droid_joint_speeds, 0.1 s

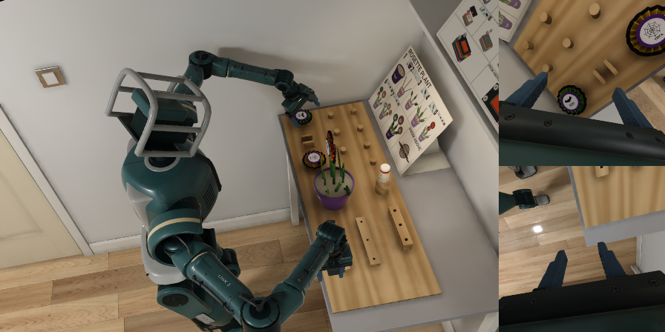R joints 103 61 -108 110 94 -82 -41, 429 -282 221, 0 0 -100, 100 -1 0, 50. L joints 78 72 -92 92 75 -58 -34, 524 438 154, 38 3 -92, -79 -50 -34, 104. Torso joints 461. Base. Camera 229 -1003 1609, 2 65 -76, 98 -15 -10

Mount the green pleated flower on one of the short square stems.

[0.00, 0.00, 0.00, 0.00, 0.00, 0.00, 0.00, 0.55, -0.07, -0.35, 0.09, -1.20, 0.71, -0.53, -0.76, 0.05, -0.001, 0.000, 0.000, 0.00]
